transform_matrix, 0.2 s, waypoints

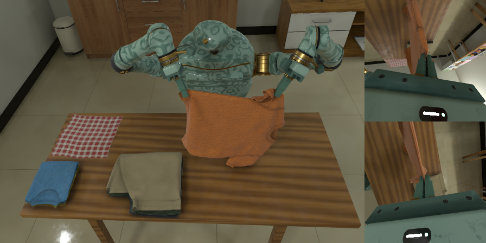R 565 -108 1162, 32 36 -88, 94 -1 34, 2. L 563 210 1158, 31 -49 -81, 94 2 34, 3. Base. Camera 1371 -23 1827, -70 -9 -70, -6 100 -7
right matrix: -0.116 0.942 0.316 0.565 0.932 -0.007 0.363 -0.108 0.345 0.336 -0.876 1.162; gripper: 0.002
left matrix: 0.150 0.940 0.308 0.563 0.869 0.023 -0.494 0.210 -0.472 0.342 -0.813 1.158; gripper: 0.003
base: 0.000 0.000 0.000

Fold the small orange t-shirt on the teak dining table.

right matrix: -0.116 0.942 0.316 0.563 0.932 -0.007 0.362 -0.110 0.343 0.337 -0.877 1.164; gripper: 0.000
left matrix: 0.179 0.941 0.288 0.563 0.867 -0.013 -0.498 0.210 -0.465 0.339 -0.818 1.157; gripper: 0.001
base: 0.000 0.001 0.000
